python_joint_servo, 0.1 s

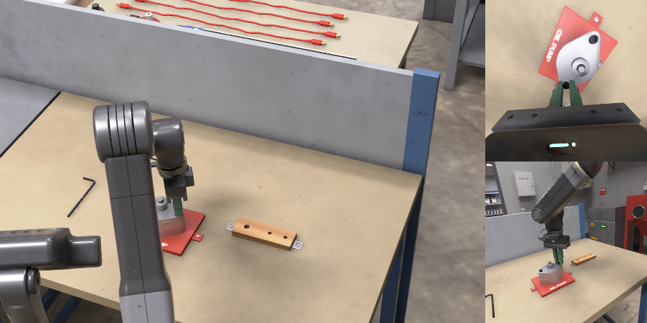R joints -30 42 82 0 56 -93, 543 203 86, 0 0 -100, 84 54 -1, 12. Torso joints 481. Base. Camera -618 -512 1443, 67 31 -67, 38 -92 -5
arm.servo_j([-0.523, 0.732, 1.438, 0.000, 0.975, -1.622])
arm.gripper.move(0.012)
torso.move(0.481)
base.move(0.000, 0.000, 0.000)

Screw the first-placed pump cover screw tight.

arm.servo_j([-0.523, 0.729, 1.443, -0.001, 0.966, -1.141])
arm.gripper.move(0.000)
